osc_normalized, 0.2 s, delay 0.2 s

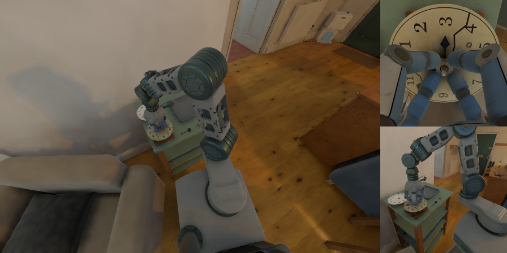R 451 248 89, 0 0 -100, -91 42 0, 20, tips 0 -19 157, 20 0 158, 0 20 158, -19 0 158. Base. Camera 10 151 712, 55 -10 -83, -17 -98 0

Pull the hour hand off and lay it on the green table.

[0.001, 0.000, 0.007, 0.000, 0.000, 0.000, 1.00, 0.000, 0.008, -0.004, -0.013, 0.000, -0.007, 0.000, -0.008, -0.003, 0.009, 0.000, -0.008, 0.000, 0.000, 0.000]
